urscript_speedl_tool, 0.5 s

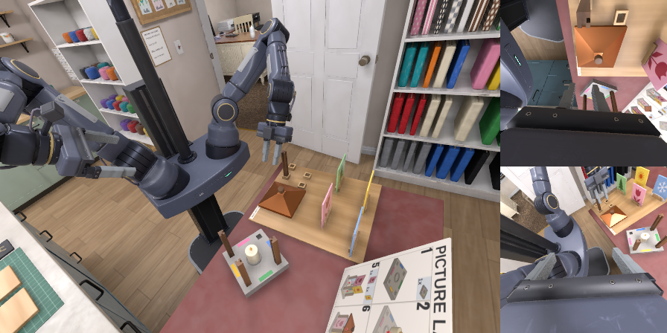R -363 261 427, 46 66 59, 54 32 -78, 110. L -19 482 603, -28 89 -36, 79 0 -61, 31. Base. Camera 663, -12 63 77, 98 18 0

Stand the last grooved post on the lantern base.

speedl(in_tool([0.000, -0.002, 0.001, 0.00, 0.00, 0.00]), a=5) # right
rq_move(0) # right
speedl(in_tool([0.163, -0.016, -0.075, -0.09, 0.01, -0.18]), a=5) # left
rq_move(182) # left
set_base([0.000, 0.000, 0.000])
